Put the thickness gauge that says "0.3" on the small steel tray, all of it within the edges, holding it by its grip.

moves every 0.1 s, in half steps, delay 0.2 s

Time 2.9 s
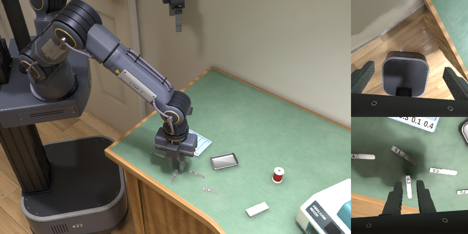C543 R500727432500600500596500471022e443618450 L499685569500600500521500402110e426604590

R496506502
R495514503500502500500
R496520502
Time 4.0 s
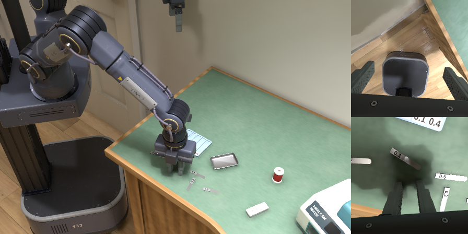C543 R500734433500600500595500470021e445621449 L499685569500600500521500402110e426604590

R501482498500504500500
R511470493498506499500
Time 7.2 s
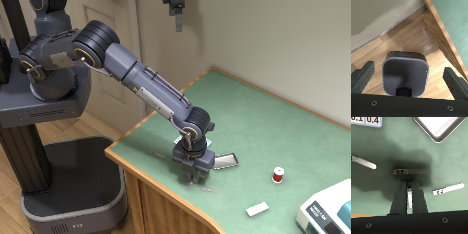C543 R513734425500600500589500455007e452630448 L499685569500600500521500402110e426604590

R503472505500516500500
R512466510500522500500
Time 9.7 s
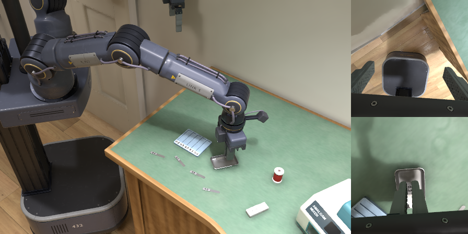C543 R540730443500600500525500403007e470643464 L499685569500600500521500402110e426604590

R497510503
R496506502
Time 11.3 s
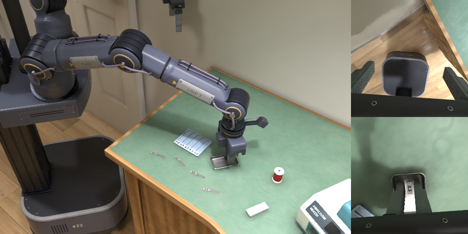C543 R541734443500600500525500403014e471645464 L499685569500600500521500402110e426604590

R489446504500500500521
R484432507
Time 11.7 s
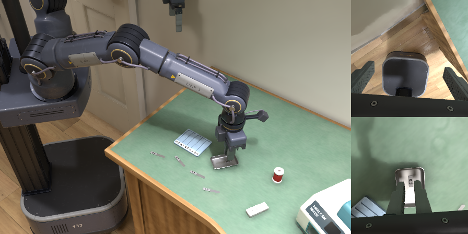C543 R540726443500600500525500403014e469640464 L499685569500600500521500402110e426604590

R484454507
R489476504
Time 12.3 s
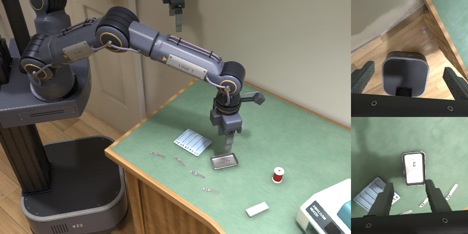C543 R536713445500600500525500403050e464630465 L499685569500600500521500402110e426604590

hold
hold
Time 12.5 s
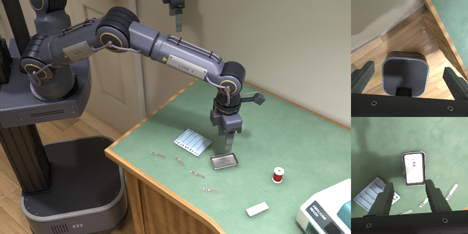C543 R536713445500600500525500403050e464630465 L499685569500600500521500402110e426604590

hold
hold
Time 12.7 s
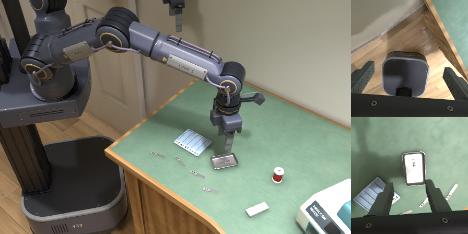C543 R536713445500600500525500403050e464630465 L499685569500600500521500402110e426604590

hold
hold
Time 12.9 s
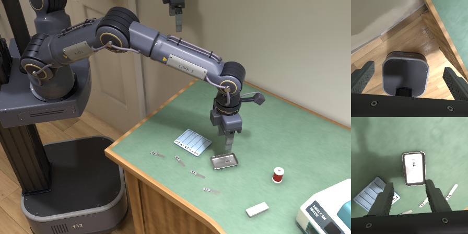C543 R536713445500600500525500403050e464630465 L499685569500600500521500402110e426604590

done
